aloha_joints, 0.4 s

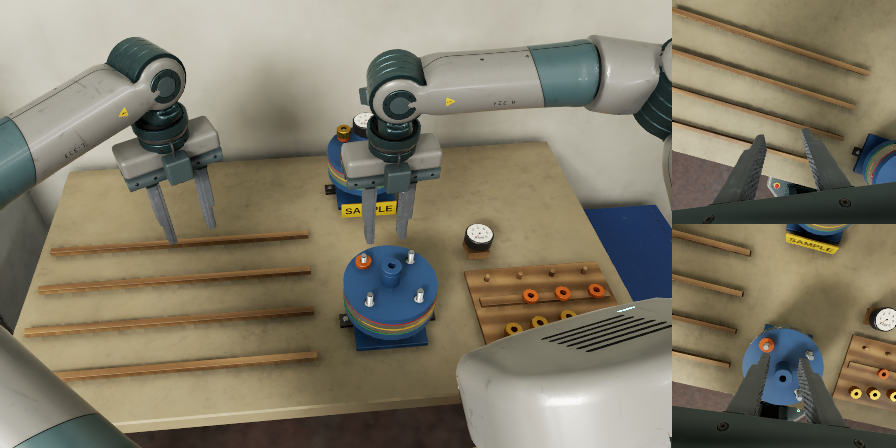R joints 111 16 -97 99 -70 86 -99, 548 6 1035, 0 0 -100, 1 -100 0, 39. L joints 115 49 -100 101 -72 95 -107, 585 298 1062, 0 0 -100, 36 -93 0, 50. Torso joints 641. Camera -33 176 1688, 68 -11 -73, -17 -99 -1
[2.008, 0.851, -1.745, 1.770, -1.261, 1.666, -1.869, 0.39, 1.944, 0.276, -1.685, 1.733, -1.224, 1.504, -1.730, 0.30, 0.641]

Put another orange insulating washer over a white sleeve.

[2.008, 0.852, -1.745, 1.769, -1.262, 1.666, -1.870, 0.39, 1.951, 0.538, -1.706, 1.951, -1.248, 1.511, -1.766, 0.30, 0.641]
